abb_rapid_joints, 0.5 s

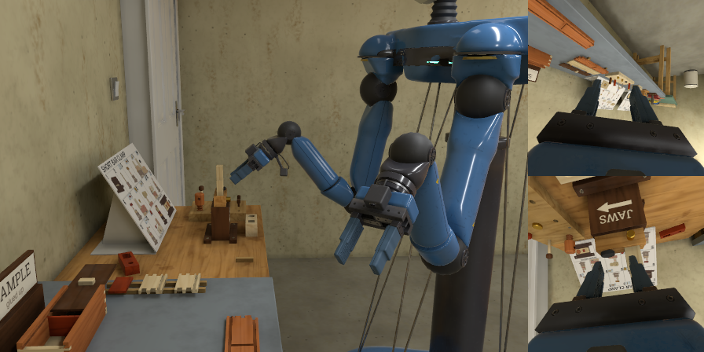R joints 17 2 139 -1 -91 0, 510 -347 191, 74 -23 -64, 30 96 -1, 46. L joints 30 20 127 0 -97 0, 543 483 246, 66 39 -64, -50 87 1, 52. Torso joints 544. Base. Camera 911 1090 540, -32 -92 -23, -94 33 0
T_ROB_R: MoveAbsJ [16.7,2.1,139.4,-0.6,-91.0,0.1], vmax, fine, tool0;
T_ROB_R: g_MoveTo 45.9;
T_ROB_L: MoveAbsJ [30.0,20.5,127.0,-0.2,-97.3,-0.3], vmax, fine, tool0;
T_ROB_L: g_MoveTo 51.8;
Set_torso [544.2];
Set_base [0.0,0.0,0.0];

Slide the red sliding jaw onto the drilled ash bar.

T_ROB_R: MoveAbsJ [-12.5,6.0,129.5,-31.9,-98.0,30.8], vmax, fine, tool0;
T_ROB_L: MoveAbsJ [30.0,20.5,126.9,-0.2,-97.3,-0.3], vmax, fine, tool0;
